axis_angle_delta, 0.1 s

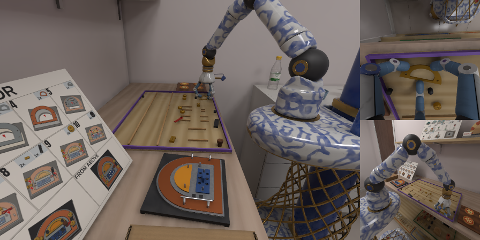R 361 -380 8, 1 0 -100, 53 85 1, 46, tips 0 -31 134, 27 15 134, -27 15 134. Base. Camera 451 669 348, 5 -90 -42, -100 -6 1

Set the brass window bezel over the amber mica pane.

position: 0.0 0.1 -0.2; rotation: 0.85 -0.52 0.09 0.1; gripper: 4.1; thumb: 0.0 0.2 -0.1; index: -0.3 -0.1 0.0; middle: 0.2 0.0 0.0
base: 0.0 0.0 0.0
